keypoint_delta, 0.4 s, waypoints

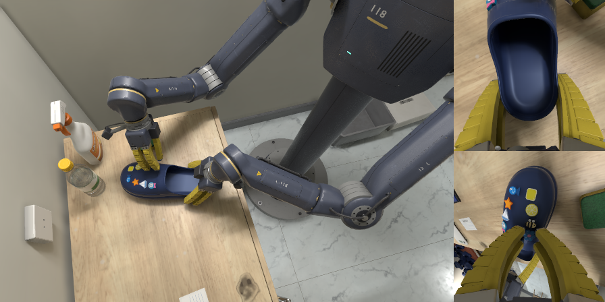R -185 801 312, 14 90 -40, 5 40 92, 19. L -72 876 269, -50 87 3, 5 0 100, 90. Camera 1695, 4 91 41, 100 -5 0

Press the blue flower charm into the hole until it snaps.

R504499500518502512517493490 L500500500499500489500500511
